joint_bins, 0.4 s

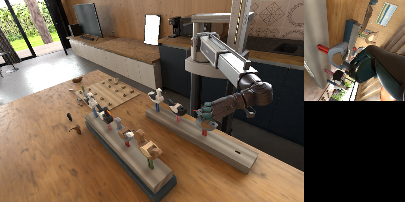R joints -44 88 212 -70 -95 17, 650 300 1085, -4 -92 -39, 100 -2 -4, 14, tips 14 32 122, 23 62 122, 6 61 123, -8 29 66, -17 30 58. Torso joints 709. Base. Camera 1189 560 1541, -58 -60 -54, -66 74 -11

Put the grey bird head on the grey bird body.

128 128 128 128 128 128 45 128 122 130 128 131 128 128 132 129 128 128 129 126 128 127 128 128 128 128
